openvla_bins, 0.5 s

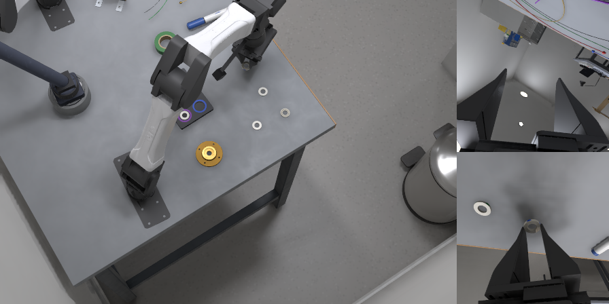R 48 -228 1703, 9 18 98, -85 -50 17, 23. L -299 -567 1742, 96 -8 27, -23 -78 58, 75. Camera 1574, 1 -33 -95

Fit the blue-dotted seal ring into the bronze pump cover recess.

98 199 91 128 127 124 75 128 128 128 128 128 128 255
